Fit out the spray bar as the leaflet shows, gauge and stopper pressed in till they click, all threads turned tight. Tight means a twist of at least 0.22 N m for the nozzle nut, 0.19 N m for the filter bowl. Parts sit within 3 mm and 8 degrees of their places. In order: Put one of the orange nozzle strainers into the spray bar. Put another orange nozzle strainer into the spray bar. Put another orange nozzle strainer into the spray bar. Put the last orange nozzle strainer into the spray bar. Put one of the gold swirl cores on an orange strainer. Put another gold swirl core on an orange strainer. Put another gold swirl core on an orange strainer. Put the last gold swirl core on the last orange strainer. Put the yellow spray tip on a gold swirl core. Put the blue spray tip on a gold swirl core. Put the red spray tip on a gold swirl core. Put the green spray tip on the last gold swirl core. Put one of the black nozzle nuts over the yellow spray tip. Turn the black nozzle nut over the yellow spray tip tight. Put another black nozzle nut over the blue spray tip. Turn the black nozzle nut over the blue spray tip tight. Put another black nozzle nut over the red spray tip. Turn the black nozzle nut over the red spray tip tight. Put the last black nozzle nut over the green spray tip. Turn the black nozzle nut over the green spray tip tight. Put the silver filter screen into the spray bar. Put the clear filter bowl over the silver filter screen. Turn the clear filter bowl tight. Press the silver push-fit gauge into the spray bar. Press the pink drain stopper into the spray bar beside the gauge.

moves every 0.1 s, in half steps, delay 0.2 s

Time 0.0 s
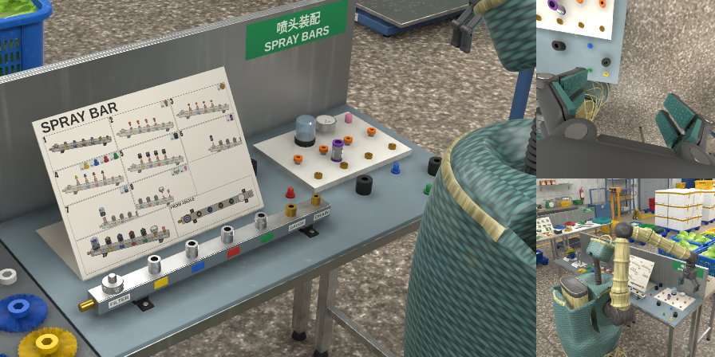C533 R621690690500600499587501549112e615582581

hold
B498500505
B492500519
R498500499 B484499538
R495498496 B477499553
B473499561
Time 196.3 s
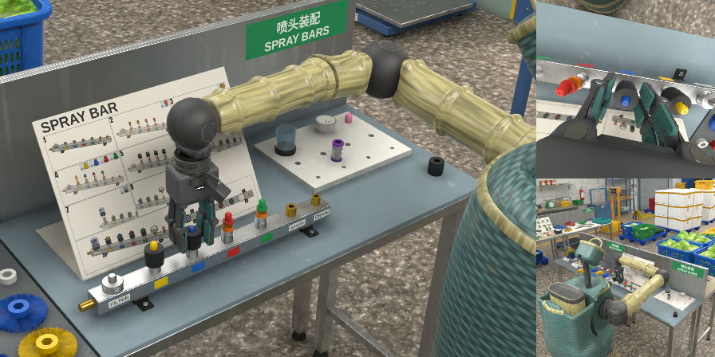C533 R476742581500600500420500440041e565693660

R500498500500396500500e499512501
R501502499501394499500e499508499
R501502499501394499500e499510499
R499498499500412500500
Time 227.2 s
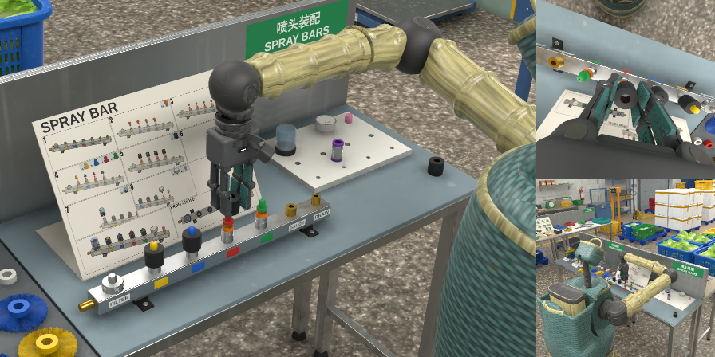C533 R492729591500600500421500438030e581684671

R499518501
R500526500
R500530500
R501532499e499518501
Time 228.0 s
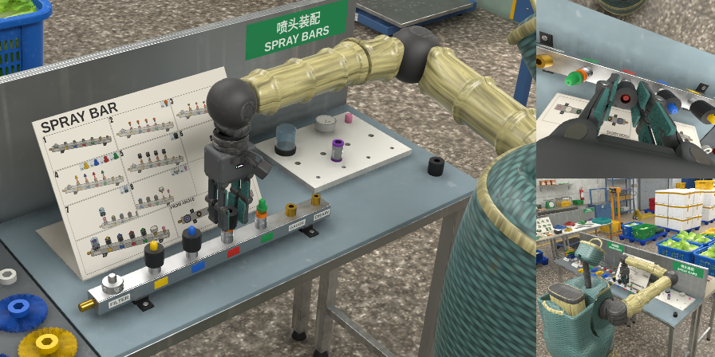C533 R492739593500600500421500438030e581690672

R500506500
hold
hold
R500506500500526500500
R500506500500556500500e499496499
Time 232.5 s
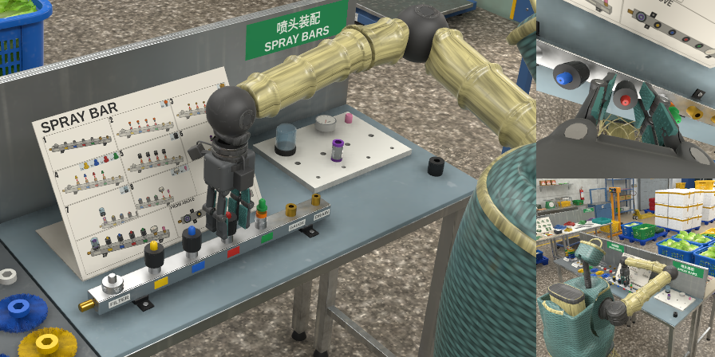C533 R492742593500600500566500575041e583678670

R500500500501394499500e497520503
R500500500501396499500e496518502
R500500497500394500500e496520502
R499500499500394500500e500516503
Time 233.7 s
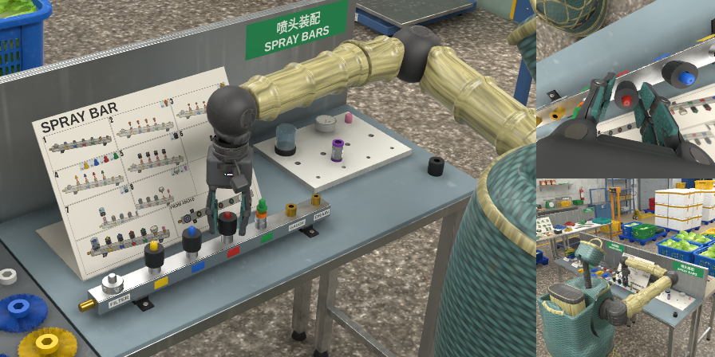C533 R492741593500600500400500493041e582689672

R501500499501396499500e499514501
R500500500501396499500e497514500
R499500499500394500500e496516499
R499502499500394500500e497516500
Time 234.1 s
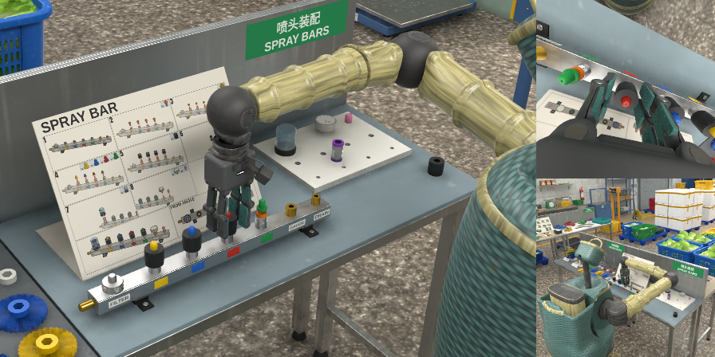C533 R492742593500600500434500424041e581692672

R500500500500396500500e501508501
R500500500500422500500
R501500499500454500500e501504501
R500498500500480500500
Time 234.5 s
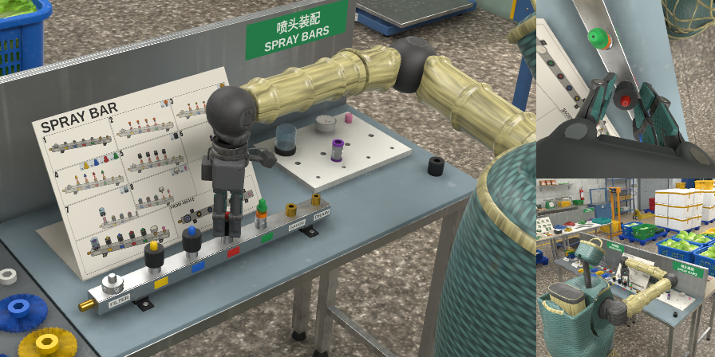C533 R491742593500600500507500400041e581695672

hold
hold
R500500500500500500482
hold
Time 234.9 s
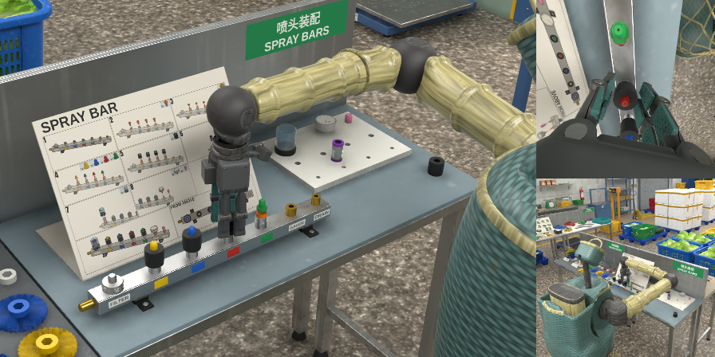C533 R492742593500600500528500404041e581696672

hold
hold
R500500500500502500500
R500500500500522500500e499498499
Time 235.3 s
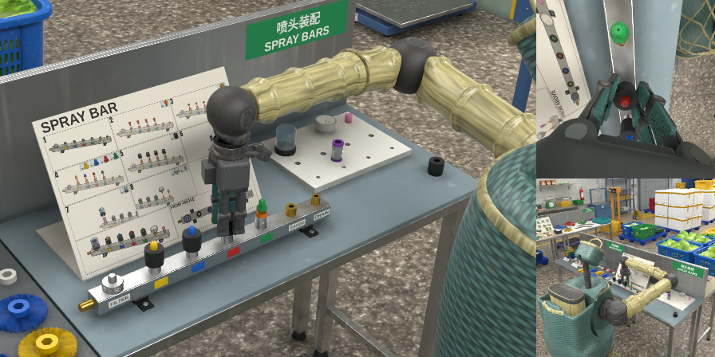C533 R492742593500600500528500404031e581696672

R500500500500550500490e499496499
R500500500500576500500e497496497
R500500500500594500500e499492499
R500500500500604500500e503484500
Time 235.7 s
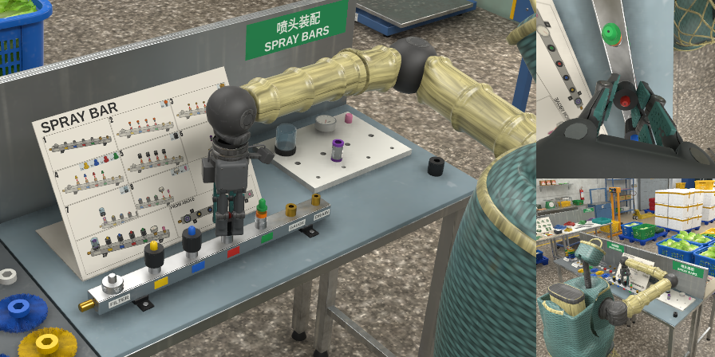C533 R492742593500600500511500401030e581695672

R500498500500606500500e501484499
R500498500500606500500e503488500
R500498500500606500500e504486501
R500498500500606500500e504484501
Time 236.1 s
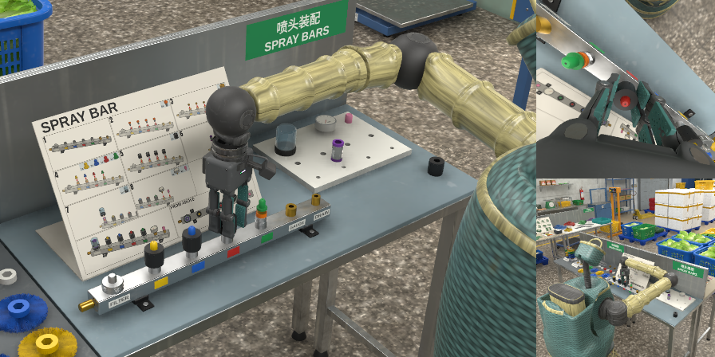C533 R492742593500600500441500419030e581693672

R500498500500606503500e504484501
R500498500500606503500e506484502
R501498501500606503500e504488501
R501498501500606503500e503488500
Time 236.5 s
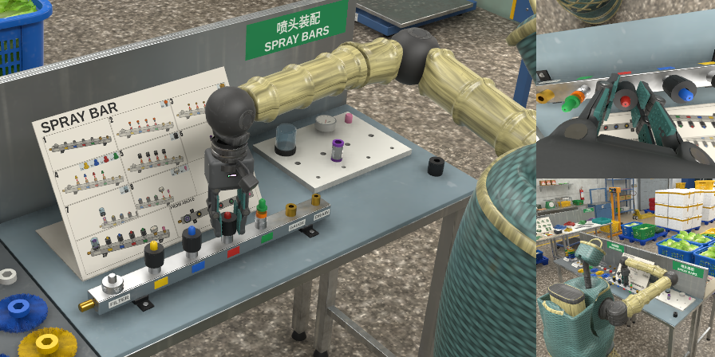C533 R491742593500600500401500485030e581690672

R501498501500606503500
R501498501500606503500e506480500
R501498501500606503500e507482501
R503498500500606503500e506480500
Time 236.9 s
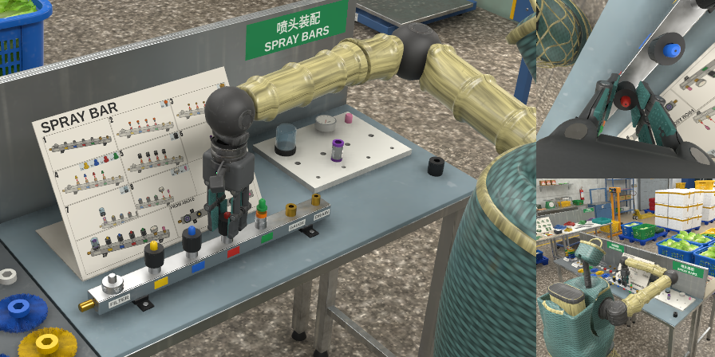C533 R491742593501600500420501559030e582686671

R503498500501606501500e506478500
R503498500501606501500e503480497
R503498500501606501500e503480497
R503498500501606501500e503476497
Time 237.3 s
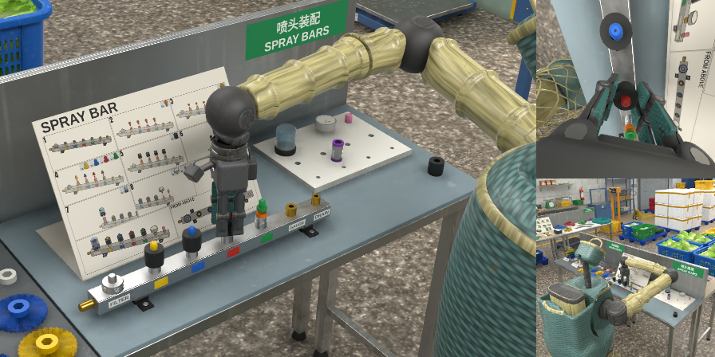C533 R491742593500600500485500599030e582683671

R503498500501604501500e503476497
R503498500500604500500e502472494
R501496499500606500500e502474494
R501496499500606500500e502476494
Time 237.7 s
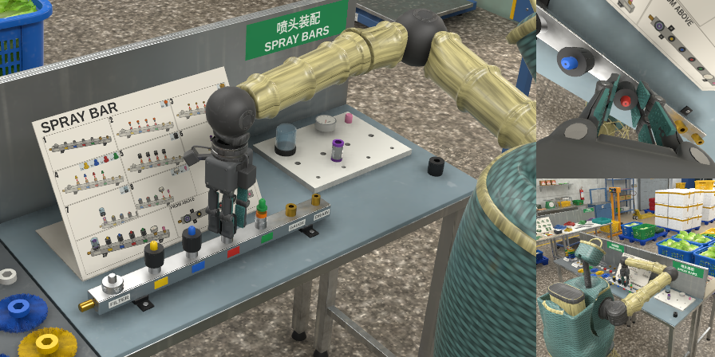C533 R491742593500600500559500580030e583679671

R501496499500606500500e502474494
R501496499501606501500e502472494
R501496499501584501500
R501496499500552500500
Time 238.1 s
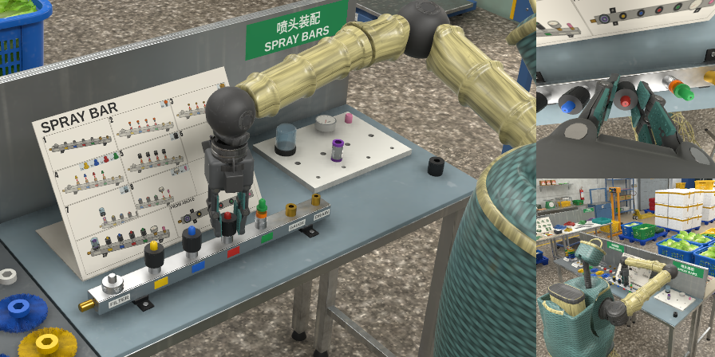C533 R491742593500600500599500515030e583674669

R501496499499524501500
hold
hold
R501496499501500501511
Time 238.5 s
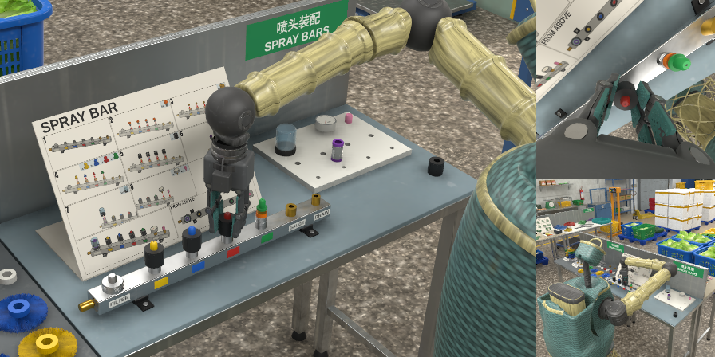C533 R491742593500600500596500471030e583670668

hold
hold
hold
R499500501500494500500e502510504
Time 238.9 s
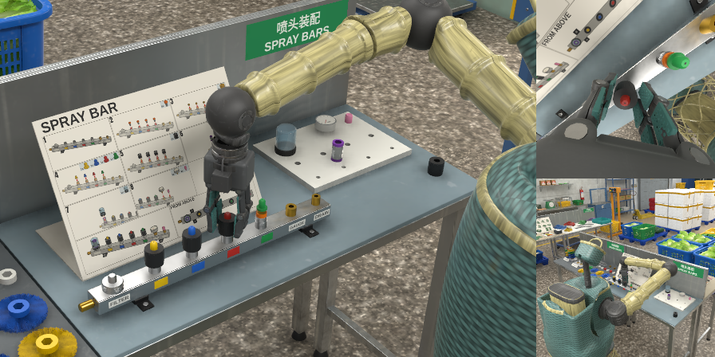C533 R492742593500600501596500471042e583669668

R500500500500470500500e500518506
R500500500500442500500
R500500500500418500500e499518504
R499500499500402500500e498526506
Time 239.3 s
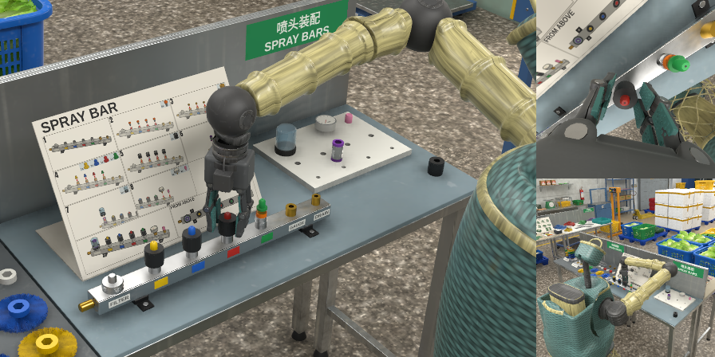C533 R492741593500600501598500480041e583671669

R500502500500396497500e495530506
R500500500501396499500e496524504
R500500497501394499500e496524504
R501500499500394500500e499522504
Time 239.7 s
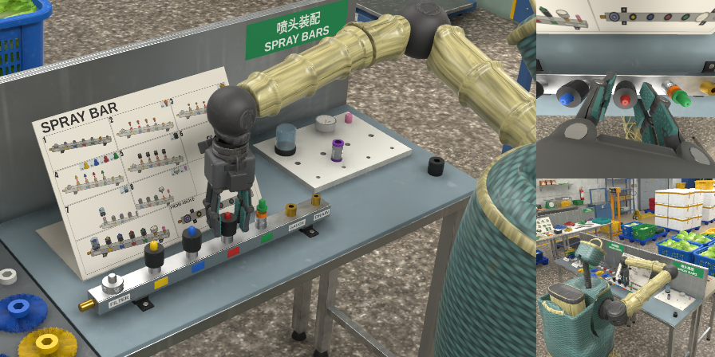C533 R492741593500600500589500546041e583675670

R500500500500394500500e499522504
R500500500501394499500e499520504
R499498499501396499500e496518502
R499502499501394499500e497520503
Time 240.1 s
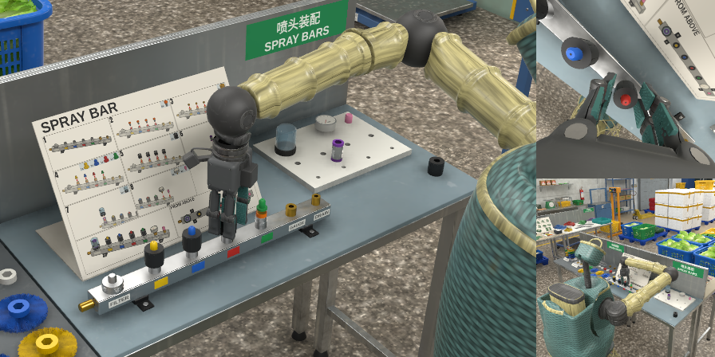C533 R492742593500600500530500595041e583680671

R500500500500394500500e496522502
R500498500500394500500e502516504
R501500499500394500500e499516501
R501502499501394499500e499516501
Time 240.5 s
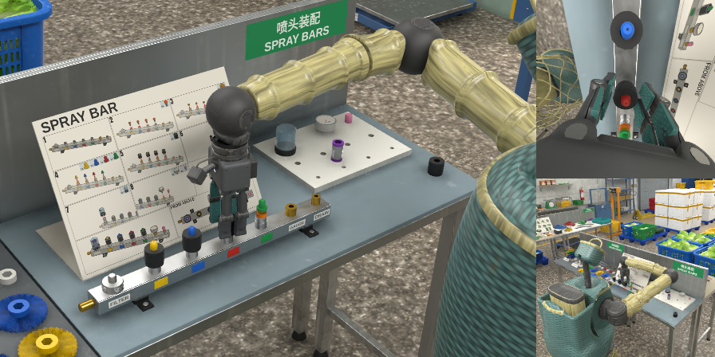C533 R491742593500600500454500589041e582685671

R500500500501394499500e499514501
R500498500500396500500e500514503
R499498499500396500500e500514503
R500502500500394500500e499516501
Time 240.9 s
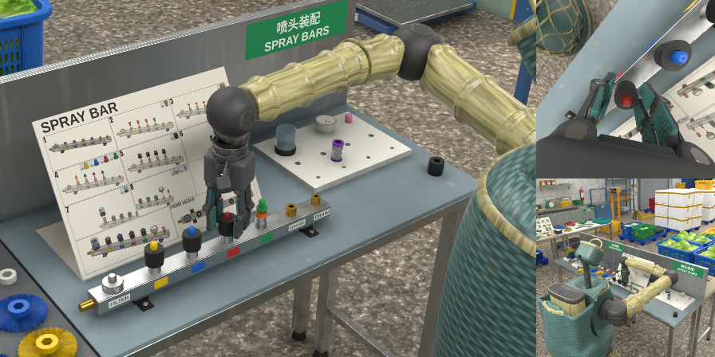C533 R492742593500600500404500529041e582688672

R500502500501394499500e499516501
R500498500501394499500e499512501
R500500497500394500500e497514500
R499500499500394500500e497516500
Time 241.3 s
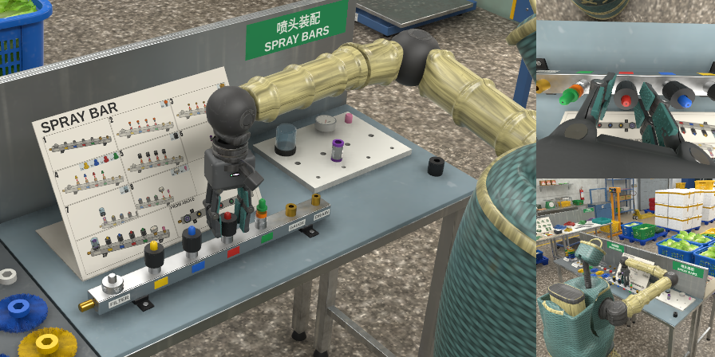C533 R492742593500600500412500453041e581691672

R500500500500394500500e497516500
R500500500500394500500e501510501
R501500499500398500500e501506501
R501500499501426499500e496512499
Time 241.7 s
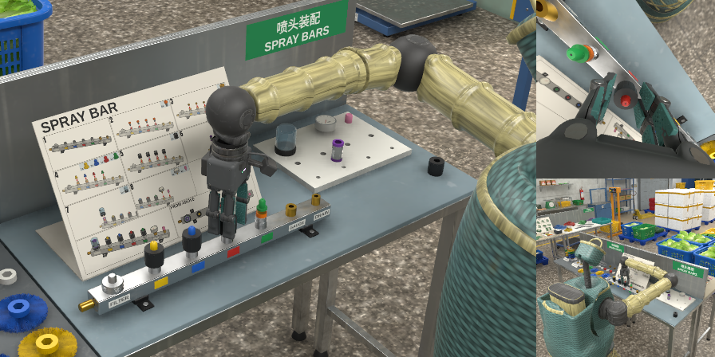C533 R491742593500600500471500404041e581694672

R500496500501458501500
R499502499500482500500
hold
hold
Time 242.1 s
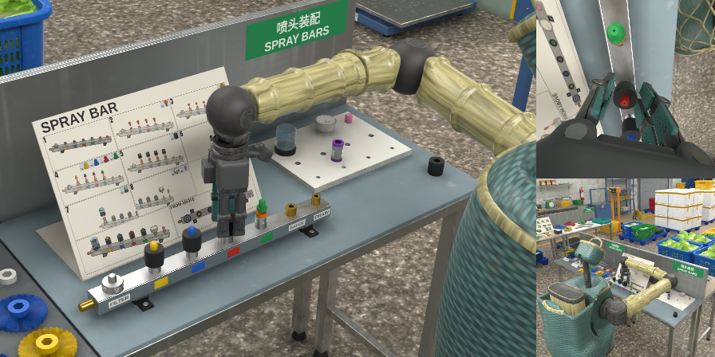C533 R492741593500600500526500403041e581696672

R501500499500500500481
hold
hold
hold
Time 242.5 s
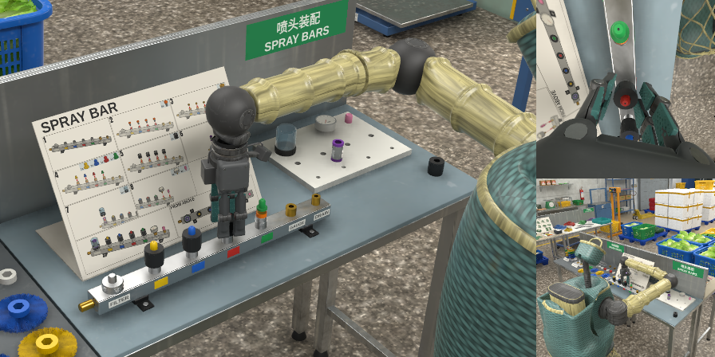C533 R492742593500600500528500404041e581696672

R499500499500504500500
R499500499500526500500
R499500499500552500500e499498499
R500500500500578500500
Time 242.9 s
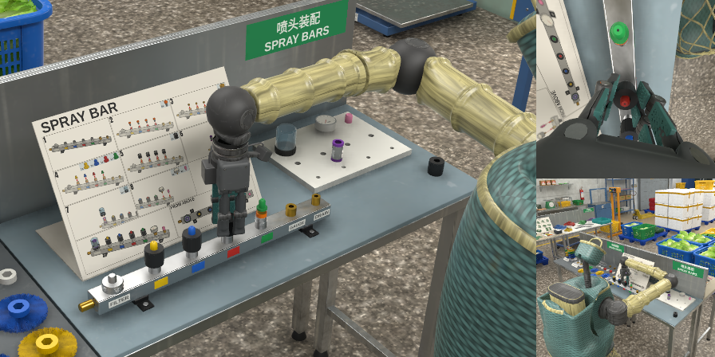C533 R492742593500600500527500404031e581696672

R500500500499596501500e503488500
R500500500499604501500e504490501
R500500500499606501500e503490500
R500498500499606501500e504488501
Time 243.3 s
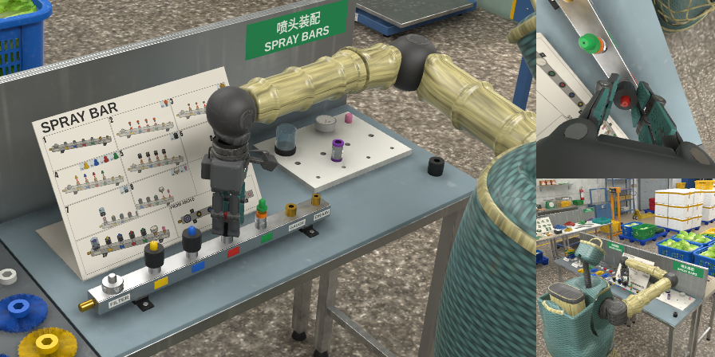C533 R492742593500600500475500403031e581694672

R500498500499606501500e504490501
R500498500500606503500e504488501
R500498500500606503500e504486501
R501498501500606503500e504486501
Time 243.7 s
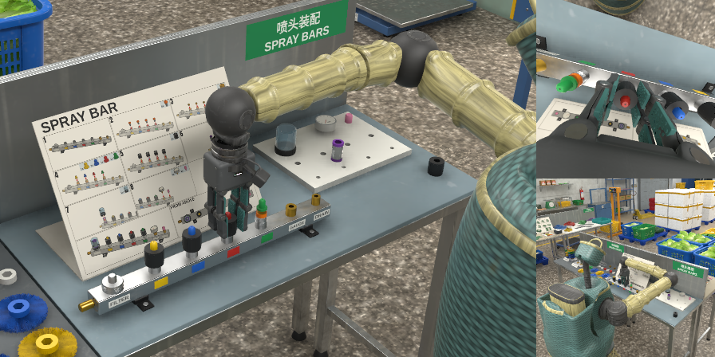C533 R492742593501600500414500450031e581691672

R501498501500606503500e504486501
R501498501500606503500e503486500
R501498501500606503500e507480501
R501498501500606503500e506480500
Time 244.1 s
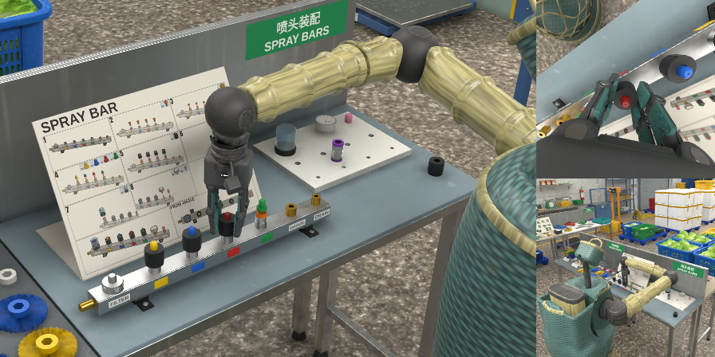C533 R491742593501600500403501526031e581689672

R501498501501606501500e507480501
R503498500501606501500e503484500
R503498500501606501500
R503498500501606501500e504478498
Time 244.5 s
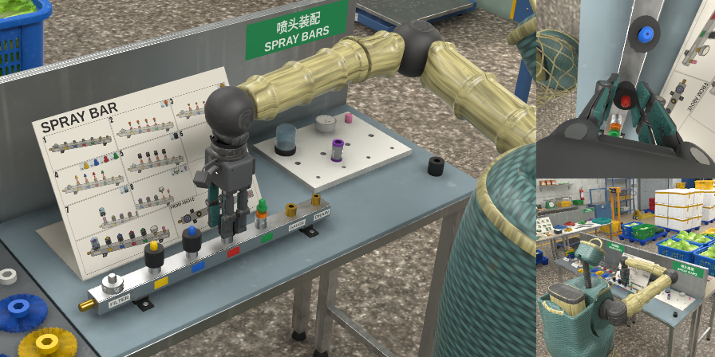C533 R491742593501600499450501587031e582685671

R503498500501606501500e504482498
R503498500501606501500e503480497
R503498500501606501500e504472496
R503496500501604501500e504474496
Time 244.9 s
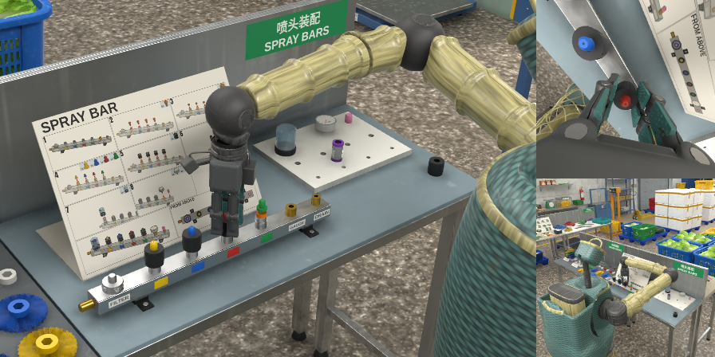C533 R491742593500600499526500597031e582681671

R503496500500606500500e502474494
R501496499500606500500e502472494
R501496499500606500500e502474494
R501496499500604500500e502474494
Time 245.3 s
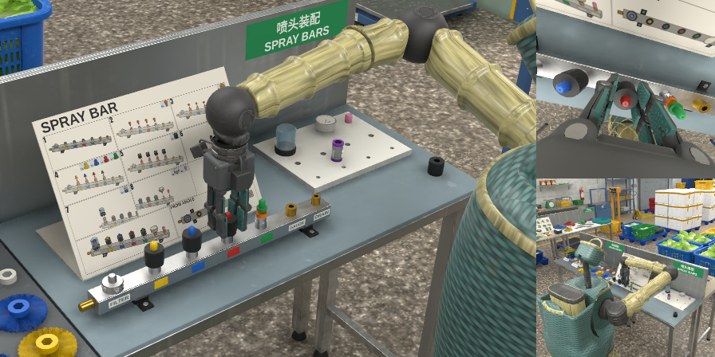C533 R491742593500600500587500550031e583676670

R501496499500582500500
R501496499500548500500e503484497
R501496499501522501500
hold
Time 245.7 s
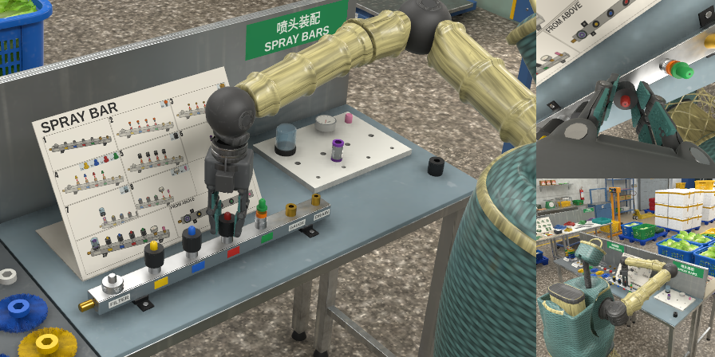C533 R491742593500600500598500480031e583671669

hold
R501496499500500500510
hold
hold
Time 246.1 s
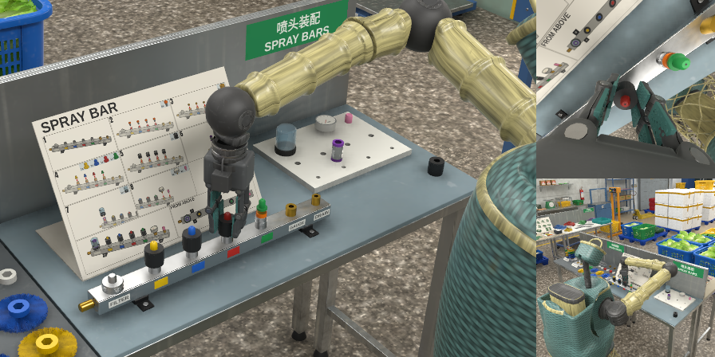C533 R492742593500600500596500471031e583670668

hold
hold
R499500499500480500500e500508503
R499500499500454500500e499516504
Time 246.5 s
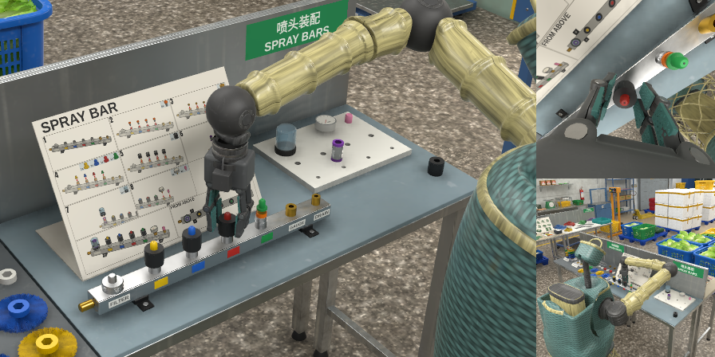C533 R492742593500600500596500471041e583670668

R500500500500426500500e499522507
R500500500500406500500e499524507
R500500500500398500500e498526506
R500502500501396499500e498526506
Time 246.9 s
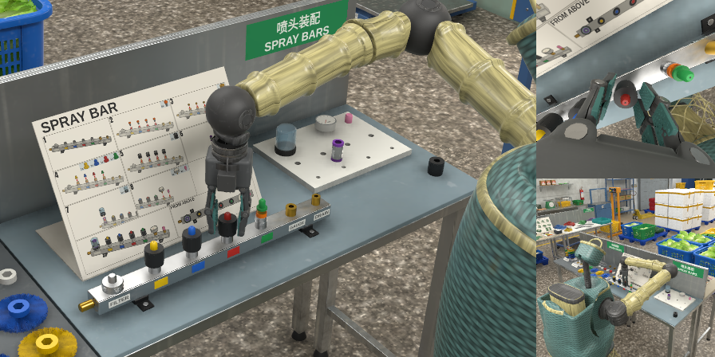C533 R492742593500600500600500502041e583673669

R500500500503394500500e497518503
R500498500500394500500e497520503
R501500499500394500500e499522504
R500502500500394500500e497522503
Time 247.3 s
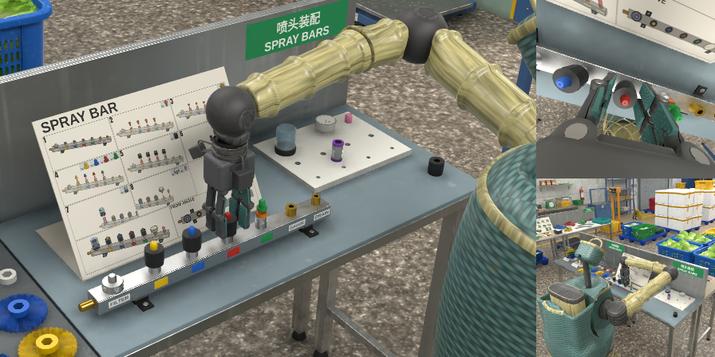C533 R492742593500600500570500571041e583678670

R500500500501396499500e496520502
R500500500501396499500e496520502
R499500499500394500500e496520502
R500498500500394500500e499516501
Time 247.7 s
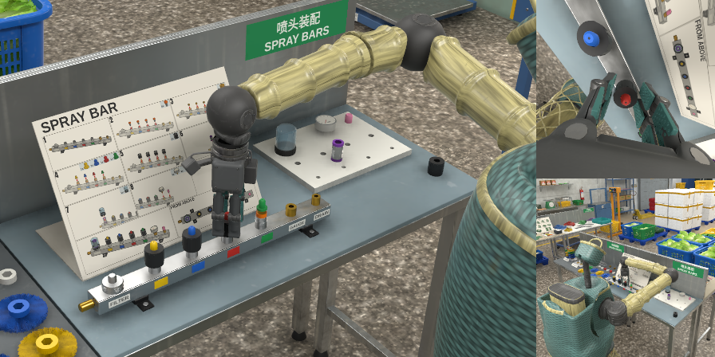C533 R492742593500600500499500600041e582683671

R501500499501394499500e500514503
R501500499501394499500e499516501
R499500499500394500500e500514503
R500500500500394500500e499514501
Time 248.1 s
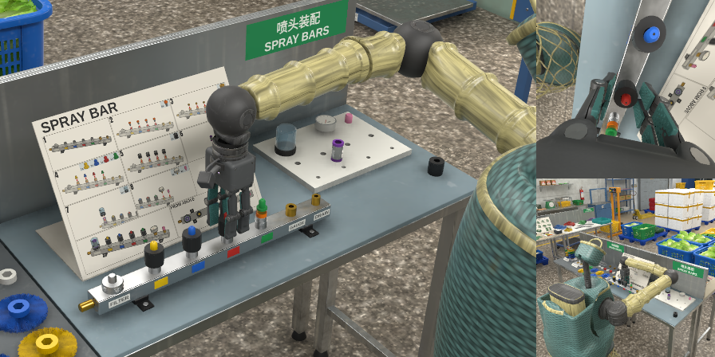C533 R492742593500600500428500570041e582686672

R500500500500394500500e500514503
R499500499500394500500e499516501
R499500499500396500500e499516501
R500498500503394500500e499514501
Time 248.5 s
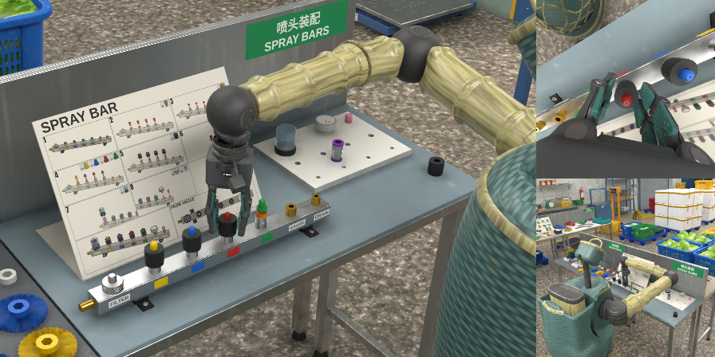C533 R492742593500600500400500498041e582690672

R501500499503394500500e497514500
R501500499501394499500e497516500
R500500500500396500500e497516500
R500500500500394500500e501508501
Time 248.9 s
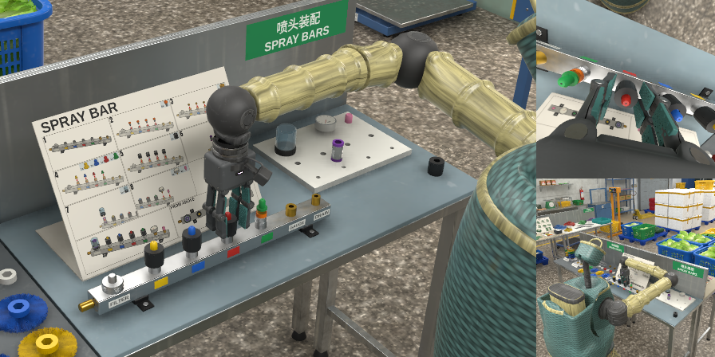C533 R492742593500600500431500428041e581693672

R500500500501394499500e500506500
R500500500501412499500e496514499
R499498499500446500500
R500502497500474500500
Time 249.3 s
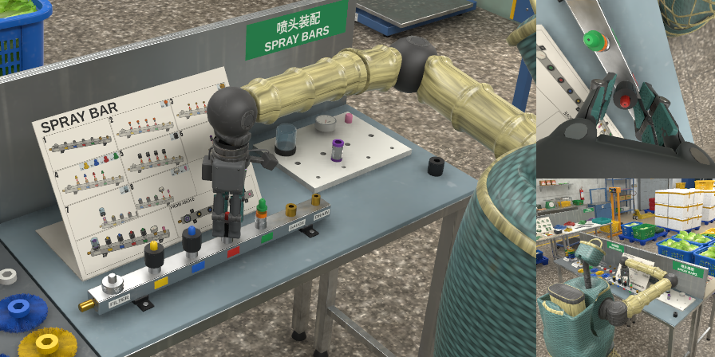C533 R492742593500600500502500400041e581695672

hold
hold
hold
R500498500500500500482
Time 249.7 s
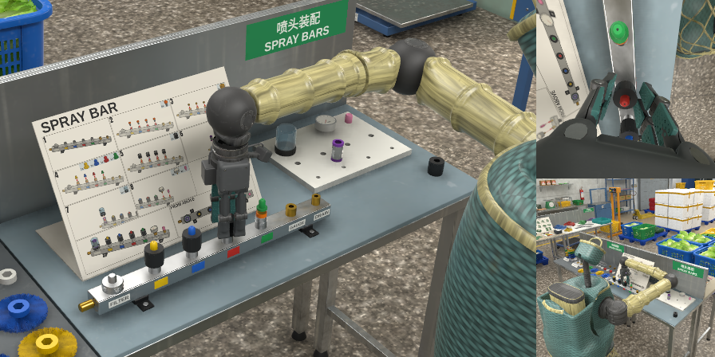C533 R492742593500600500528500404041e580696672

hold
hold
hold
R500500500500514500500
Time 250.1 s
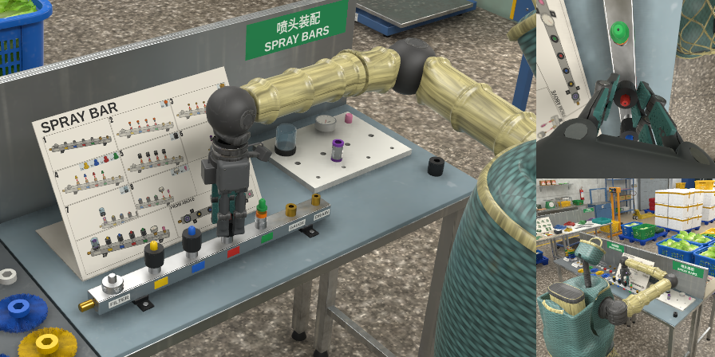C533 R492742593500600500528500404031e580696672

R500500500500540500500e501498499
R500500500500568500500e503494500
R500500500500590500500e500494500
R500500500499602501500e500490500
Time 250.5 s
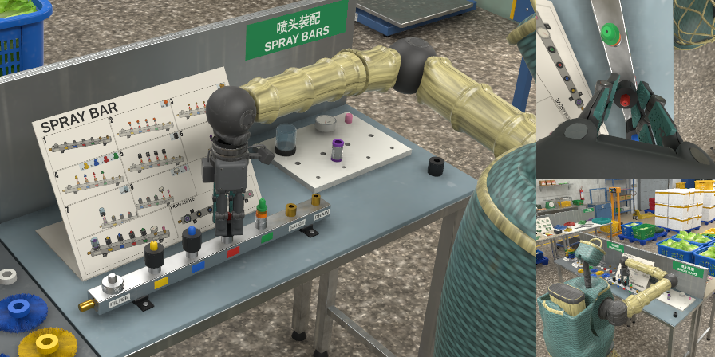C533 R491742593500600500508500400031e581696672

R500500500499606501500e506486502
R500500500499606501500e503488500
R500500500499606501500e504488501
R500500500500606503500e504486501
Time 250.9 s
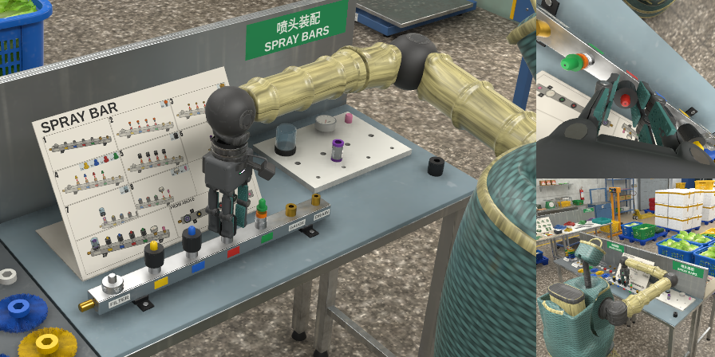C533 R491742593500600500438501421031e581693672

R500500500500606503500e504490501
R500498500500606503500e504488501
R500498500500606503500e504486501
R500498500500606503500e503486500
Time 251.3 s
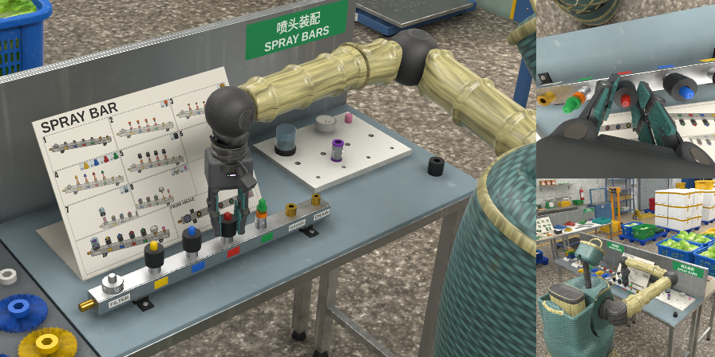C533 R491742593501600500401501488031e581691672

R500498500500606503500e507480501
R500498500500606503500e507478501
R501498501500606503500e506480500
R501498501501606501500e501486499
